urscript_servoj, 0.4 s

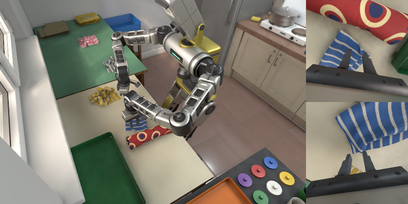R joints 77 40 -95 115 76 -82 105, 373 -127 44, 0 0 -100, 49 87 0, 31. L joints 78 30 -94 101 78 -83 -12, 415 85 43, 0 0 -100, 100 9 0, 31. Torso joints 375. Base. Camera 645 728 919, -33 -61 -72, -88 47 0
servoj([1.3492, 0.7036, -1.6513, 2.0015, 1.3208, -1.4360, 1.8388]) # right
rq_move(183) # right
servoj([1.3682, 0.5150, -1.6408, 1.7675, 1.3673, -1.4425, -0.2101]) # left
rq_move(183) # left
set_torso([0.375])
set_base([0.000, 0.000, 0.0000])

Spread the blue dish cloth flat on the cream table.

servoj([1.3436, 0.7198, -1.6404, 2.0230, 1.3171, -1.4467, 2.1507]) # right
rq_move(190) # right
servoj([1.3576, 0.4818, -1.6113, 1.7071, 1.3680, -1.4610, 0.0203]) # left
set_torso([0.373])
